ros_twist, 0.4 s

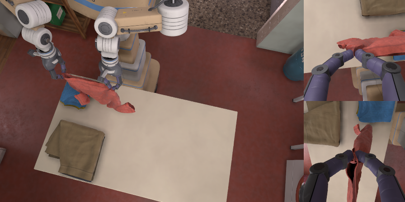R 456 -87 438, 18 0 -98, -98 0 -18, 0, tips 0 -8 148, 0 7 149. L 457 138 438, 34 -3 -94, -9 -100 0, 0, tips 0 9 146, 0 -8 147. Base. Camera 710 370 1263, -27 -6 -96, -24 97 0

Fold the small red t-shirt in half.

right_twist: {linear: {x: 0.000, y: 0.001, z: 0.078}, angular: {x: 0.00, y: 0.00, z: 0.00}}
right_gripper: {position: 0.000}
right_thumb: {thumb_x: 0.000, thumb_y: 0.000, thumb_z: 0.000}
right_index: {index_x: 0.000, index_y: 0.000, index_z: 0.000}
left_twist: {linear: {x: -0.001, y: 0.000, z: 0.078}, angular: {x: 0.00, y: 0.00, z: 0.00}}
left_gripper: {position: 0.000}
left_thumb: {thumb_x: 0.000, thumb_y: 0.000, thumb_z: 0.000}
left_index: {index_x: 0.000, index_y: 0.000, index_z: 0.000}
cmd_vel: {linear: {x: 0.000, y: 0.000}, angular: {z: 0.000}}
